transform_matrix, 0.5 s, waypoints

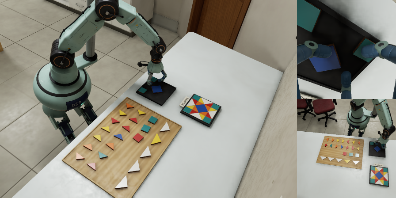R 271 386 46, 0 0 -100, -25 97 0, 50, tips 0 -33 134, 29 16 134, -29 16 134. Base. Camera 987 -475 1036, -45 53 -72, 70 71 8
matrix: -0.968 -0.250 -0.003 0.271 -0.250 0.968 -0.001 0.386 0.003 0.000 -1.000 0.046; gripper: 0.050; thumb: 0.000 -0.033 0.134; index: 0.029 0.016 0.134; middle: -0.029 0.016 0.134
base: 0.000 0.000 0.000

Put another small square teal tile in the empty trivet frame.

matrix: -0.952 -0.306 -0.004 0.389 -0.306 0.952 -0.012 0.239 0.007 -0.010 -1.000 0.049; gripper: 0.051; thumb: 0.000 -0.034 0.134; middle: -0.029 0.016 0.135
